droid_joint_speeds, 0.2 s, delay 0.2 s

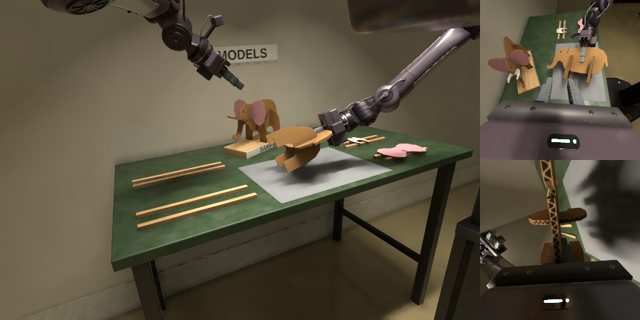R joints 48 51 -105 89 10 30 -30, 433 -56 119, 23 93 -30, -29 -23 -93, 6. L joints 55 60 -58 101 -59 20 -149, 509 134 307, 12 -76 -64, -98 2 -20, 30. Torso joints 852. Base. Camera -210 461 363, 86 -38 -35, -43 -90 -7

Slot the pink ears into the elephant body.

[0.23, 0.12, -0.03, 0.60, -0.38, -1.13, -0.08, 1.00, 0.03, -0.16, -0.11, -0.29, -0.07, 0.08, -0.16, 0.73, 0.000, 0.000, 0.000, 0.00]
